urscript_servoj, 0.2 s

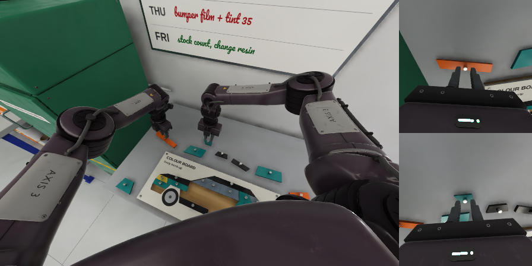R joints 88 34 -111 82 -68 1 -1, 526 -192 39, 0 0 -100, -65 -76 0, 24. L joints 87 -9 -128 33 -64 28 -95, 620 38 38, 0 0 -100, -81 -58 0, 24. Torso joints 805. Base. Camera 129 -22 646, 58 -17 -79, -28 -96 0
servoj([1.5406, 0.5885, -1.9291, 1.4388, -1.1943, 0.0214, -0.0096]) # right
rq_move(200) # right
servoj([1.5129, -0.1552, -2.2309, 0.5776, -1.1219, 0.4940, -1.6514]) # left
rq_move(201) # left
set_torso([0.805])
set_base([0.000, 0.000, 0.0000])

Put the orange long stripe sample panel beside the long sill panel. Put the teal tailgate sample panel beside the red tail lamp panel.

servoj([1.5235, 0.5793, -1.9336, 1.4245, -1.1796, 0.0140, -0.0136]) # right
servoj([1.4911, -0.1669, -2.2477, 0.5506, -1.1080, 0.5013, -1.6535]) # left
set_base([0.000, 0.000, 0.0004])
